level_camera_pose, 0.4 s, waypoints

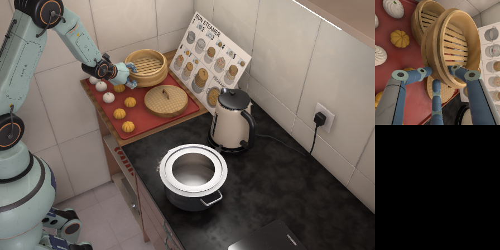R -233 1024 1318, 40 69 61, 91 -36 -19, 26, tips 0 -22 144, 20 11 146, -17 7 143. Base. Camera 1159, 0 70 71, 100 0 0
R442756580540569561591464481026t500500500i500500500m500500500 B500500500

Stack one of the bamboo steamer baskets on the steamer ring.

R446753555553570547584465458011t500504499i489494496m506499498
